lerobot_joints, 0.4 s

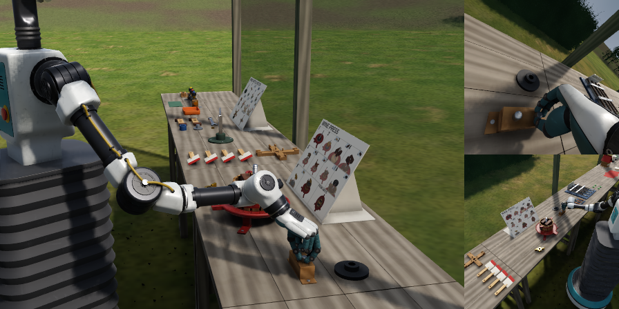R joints 9 41 71 6 -59 59, 430 -627 57, 3 -5 -100, 50 -86 6, 6, tips 16 35 124, 24 57 125, 6 56 125, -10 41 57, -22 41 52. Torso joints 438. Base. Camera -483 -1423 684, 62 74 -28, 76 -65 -1
{"j1.pos": 8.9, "j2.pos": 40.6, "j3.pos": 71.0, "j4.pos": 6.2, "j5.pos": -59.3, "j6.pos": 58.6, "grip.pos": 6, "thumb_x.pos": 15.5, "thumb_y.pos": 35.1, "thumb_z.pos": 123.6, "index_x.pos": 23.8, "index_y.pos": 56.8, "index_z.pos": 125.2, "middle_x.pos": 6.1, "middle_y.pos": 55.6, "middle_z.pos": 124.8, "ring_x.pos": -9.7, "ring_y.pos": 41.3, "ring_z.pos": 57.4, "little_x.pos": -21.5, "little_y.pos": 40.8, "little_z.pos": 52.0, "t1.pos": 438.2, "forward.pos": 0.0, "left.pos": 0.0, "turn_left.pos": 0.0}

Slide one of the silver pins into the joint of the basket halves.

{"j1.pos": 7.1, "j2.pos": 44.8, "j3.pos": 78.7, "j4.pos": 10.1, "j5.pos": -65.7, "j6.pos": 59.7, "grip.pos": 0, "thumb_x.pos": 16.5, "thumb_y.pos": 52.1, "thumb_z.pos": 117.6, "index_x.pos": 21.6, "index_y.pos": 46.7, "index_z.pos": 121.4, "middle_x.pos": 5.5, "middle_y.pos": 47.5, "middle_z.pos": 120.8, "ring_x.pos": -9.8, "ring_y.pos": 42.2, "ring_z.pos": 55.6, "little_x.pos": -21.1, "little_y.pos": 40.8, "little_z.pos": 51.9, "t1.pos": 438.2, "forward.pos": 0.0, "left.pos": -0.1, "turn_left.pos": 0.0}
